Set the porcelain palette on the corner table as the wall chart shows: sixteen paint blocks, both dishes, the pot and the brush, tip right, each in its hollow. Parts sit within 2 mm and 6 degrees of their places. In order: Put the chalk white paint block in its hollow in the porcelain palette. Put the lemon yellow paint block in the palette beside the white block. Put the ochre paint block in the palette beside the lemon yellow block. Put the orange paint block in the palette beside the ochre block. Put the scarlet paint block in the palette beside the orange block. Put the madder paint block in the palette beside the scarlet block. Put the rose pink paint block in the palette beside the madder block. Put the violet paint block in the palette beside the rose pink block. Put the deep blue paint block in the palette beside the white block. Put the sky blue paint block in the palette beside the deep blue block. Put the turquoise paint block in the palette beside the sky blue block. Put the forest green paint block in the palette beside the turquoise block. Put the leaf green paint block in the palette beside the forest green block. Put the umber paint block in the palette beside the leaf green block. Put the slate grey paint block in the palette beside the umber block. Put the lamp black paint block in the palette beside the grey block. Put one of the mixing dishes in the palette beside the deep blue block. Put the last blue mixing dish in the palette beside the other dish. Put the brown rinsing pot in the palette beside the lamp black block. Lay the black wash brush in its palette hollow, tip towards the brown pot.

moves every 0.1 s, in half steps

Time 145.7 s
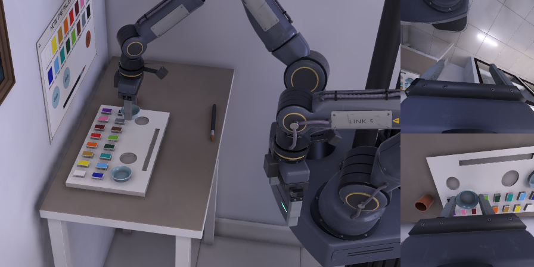C539 R461784624495600502485502401054e525681644 L550738492500600500519500402110e626666478

R502504376507500504500
R502514376508500506500
R503526386508500506500
R502534415506500507500e466516447
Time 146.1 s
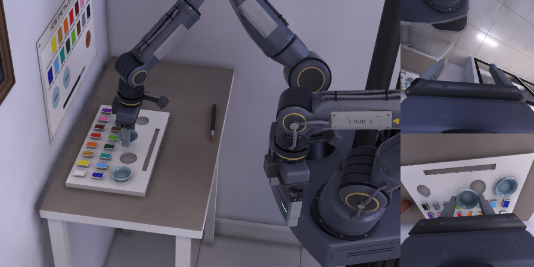C539 R461788599491599508484507401054e519681630 L550738492500600500519500402110e626666478

R501536446506500507500
R503526479
R502514493503500503500
R502506501
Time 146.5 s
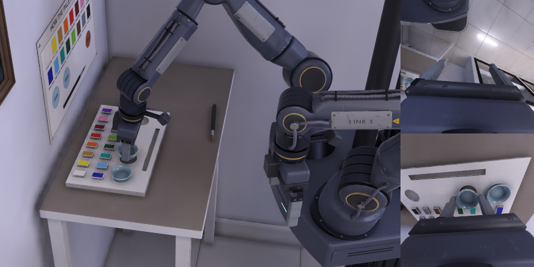C539 R461794595488599511484509402054e515683624 L550738492500600500519500402110e626666477

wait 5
R500498502
hold
R500500502
hold
